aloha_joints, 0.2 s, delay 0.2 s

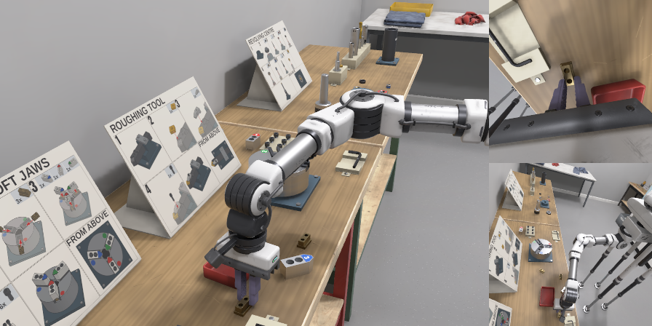R joints -4 91 -99 73 -86 81 -7, 716 397 22, 1 0 -100, 99 -12 1, 16. Torso joints 635. Base. Camera 396 1120 688, 37 -82 -43, -91 -41 -1
[-0.065, 1.591, -1.733, 1.276, -1.509, 1.417, -0.119, 0.15, 0.635, 0.000, 0.000, 0.000]

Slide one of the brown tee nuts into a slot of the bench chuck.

[-0.070, 1.581, -1.740, 1.265, -1.512, 1.411, -0.124, 0.15, 0.635, 0.000, 0.000, 0.000]
